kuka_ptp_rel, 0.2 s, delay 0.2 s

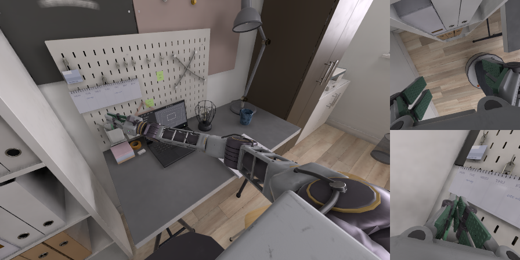R joints 55 29 -63 63 28 23 22, 843 -85 273, 74 64 21, 62 -76 17, 7. L joints 99 79 -87 118 -83 100 -140, 466 366 325, 0 0 -100, 0 -100 0, 112. Torso joints 339. Camera 97 -49 694, 64 -46 -62, -58 -81 0

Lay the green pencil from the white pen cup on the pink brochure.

R: PTP_REL {A1 0.89, A2 1.33, A3 0.55, A4 2.99, A5 0.17, A6 -2.57, A7 0.72}
R: GRIP(0.0)
